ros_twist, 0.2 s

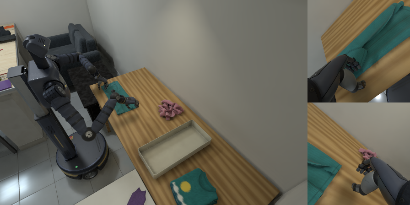R 557 -273 903, 14 1 -99, 99 8 14, 40, tips 15 19 124, 21 74 125, 4 74 125, -12 75 121, -28 77 109. L 402 122 871, -28 0 -96, -96 2 28, 40, tips 15 -19 124, 21 -74 125, 4 -74 125, -12 -75 122, -28 -76 109. Base. Camera 265 -1228 1896, 33 64 -69, 89 -46 0

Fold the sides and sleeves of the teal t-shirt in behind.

right_twist: {linear: {x: 0.000, y: 0.000, z: 0.000}, angular: {x: 0.00, y: 0.00, z: 0.00}}
right_gripper: {position: 0.040}
right_thumb: {thumb_x: 0.000, thumb_y: 0.000, thumb_z: 0.000}
right_index: {index_x: 0.000, index_y: 0.000, index_z: 0.000}
right_middle: {middle_x: 0.000, middle_y: 0.000, middle_z: 0.000}
right_ring: {ring_x: 0.000, ring_y: 0.000, ring_z: 0.000}
right_little: {little_x: 0.000, little_y: 0.000, little_z: 0.000}
left_twist: {linear: {x: 0.028, y: -0.011, z: 0.040}, angular: {x: 0.00, y: -0.17, z: -0.27}}
left_gripper: {position: 0.040}
left_thumb: {thumb_x: 0.000, thumb_y: 0.000, thumb_z: 0.000}
left_index: {index_x: 0.000, index_y: 0.000, index_z: 0.000}
left_middle: {middle_x: 0.000, middle_y: 0.000, middle_z: 0.000}
left_ring: {ring_x: 0.000, ring_y: 0.000, ring_z: 0.000}
left_little: {little_x: 0.000, little_y: 0.000, little_z: 0.000}
cmd_vel: {linear: {x: 0.000, y: 0.000}, angular: {z: 0.00}}
